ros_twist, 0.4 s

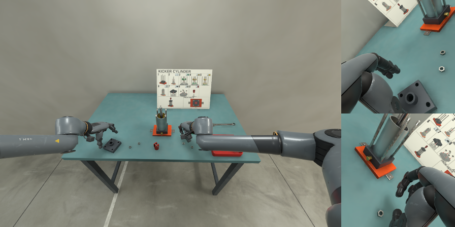R 567 -83 64, 0 1 -100, 94 33 0, 12, tips 17 27 107, 26 66 109, 6 43 74, -13 40 67. L 541 344 86, 0 0 -100, -93 36 0, 93, tips 17 8 123, 29 -101 125, 6 -102 125, -13 -40 66. Base. Head 0 42. Camera 134 0 633, 74 0 -67, 0 -100 0

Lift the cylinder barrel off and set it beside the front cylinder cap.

right_twist: {linear: {x: 0.000, y: 0.000, z: 0.000}, angular: {x: 0.00, y: 0.00, z: 0.00}}
right_gripper: {position: 0.012}
right_thumb: {thumb_x: 0.000, thumb_y: 0.000, thumb_z: 0.000}
right_index: {index_x: 0.000, index_y: 0.000, index_z: 0.000}
right_middle: {middle_x: 0.000, middle_y: 0.000, middle_z: 0.000}
right_ring: {ring_x: 0.000, ring_y: 0.000, ring_z: 0.000}
left_twist: {linear: {x: 0.000, y: 0.000, z: 0.018}, angular: {x: 0.00, y: -0.01, z: -0.01}}
left_gripper: {position: 0.093}
left_thumb: {thumb_x: 0.000, thumb_y: 0.000, thumb_z: 0.000}
left_index: {index_x: 0.000, index_y: 0.000, index_z: 0.000}
left_middle: {middle_x: 0.000, middle_y: 0.000, middle_z: 0.000}
left_ring: {ring_x: 0.000, ring_y: 0.000, ring_z: 0.000}
cmd_vel: {linear: {x: 0.000, y: 0.000}, angular: {z: 0.000}}
head: {pan: 0.00, tilt: 0.00}
